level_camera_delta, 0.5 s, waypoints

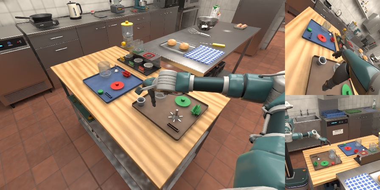R 33 448 511, -1 98 18, -37 -17 91, 96, tips 15 -12 123, 24 106 124, 6 106 126, -10 40 66, -21 39 60. Base. Head -30 41. Camera 578, 0 66 75, 100 0 0

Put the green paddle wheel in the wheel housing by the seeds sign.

R539496502476570513500t500500500m500500500l500500500 B500500500
